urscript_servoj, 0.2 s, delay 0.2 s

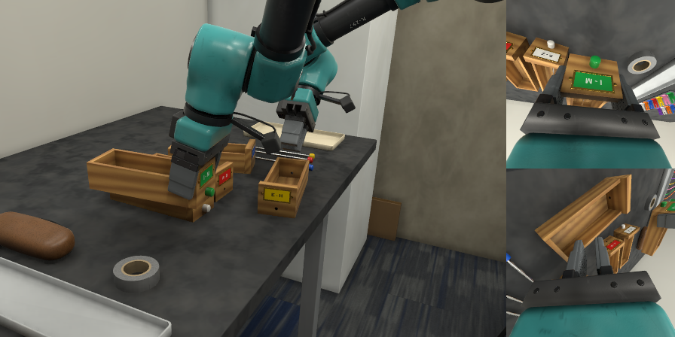R joints -7 59 68 23 66 -21, 709 -70 873, -21 63 -75, -24 71 66, 18. L joints -6 40 110 -57 31 78, 668 227 891, 23 8 -97, -40 92 -2, 70. Camera 164 651 1163, 62 -69 -36, -74 -68 3
servoj([-0.1189, 1.0254, 1.1832, 0.4020, 1.1488, -0.3724]) # right
rq_move(208) # right
servoj([-0.0966, 0.6981, 1.9207, -0.9999, 0.5354, 1.3529]) # left
rq_move(66) # left

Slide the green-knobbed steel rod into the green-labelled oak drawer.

servoj([-0.1078, 0.9787, 1.2368, 0.0759, 1.0500, -0.2277]) # right
servoj([-0.0383, 0.7501, 1.9659, -1.1925, 0.4958, 1.5136]) # left
rq_move(93) # left
